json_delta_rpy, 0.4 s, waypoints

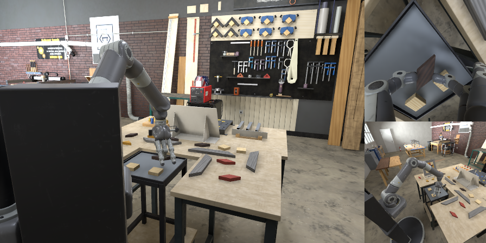R 605 -275 57, -5 0 -100, -99 -15 5, 32, tips 0 -30 158, 30 116 164, 0 26 160, -30 117 163. Base. Camera -585 -112 543, 95 -22 -24, -22 -97 1

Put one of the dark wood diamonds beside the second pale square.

{"arm": {"position": {"x": 6.7, "y": 4.7, "z": -15.5}, "rotation": {"roll": -0.1, "pitch": -0.4, "yaw": 0.7}, "grip": 0.19, "thumb": {"thumb_x": 0.0, "thumb_y": 1.6, "thumb_z": -0.7}, "index": {"index_x": 0.0, "index_y": 0.9, "index_z": -0.9}, "middle": {"middle_x": 0.0, "middle_y": -2.9, "middle_z": -1.4}, "ring": {"ring_x": 0.0, "ring_y": -0.9, "ring_z": 0.8}}}
